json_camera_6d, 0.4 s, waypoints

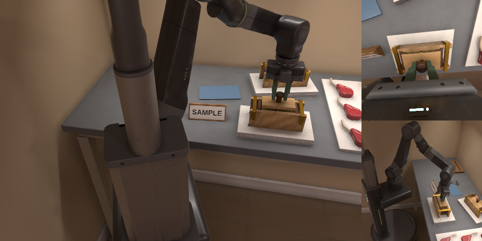R 330 -82 989, 4 78 63, 97 11 -20, 26. Base. Camera 704, -4 -78 -63
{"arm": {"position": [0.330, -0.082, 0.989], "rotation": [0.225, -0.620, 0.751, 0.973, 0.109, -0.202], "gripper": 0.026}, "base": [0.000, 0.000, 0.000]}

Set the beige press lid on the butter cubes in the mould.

{"arm": {"position": [0.330, -0.076, 0.994], "rotation": [0.226, -0.620, 0.751, 0.973, 0.109, -0.202], "gripper": 0.000}, "base": [0.000, 0.000, 0.000]}
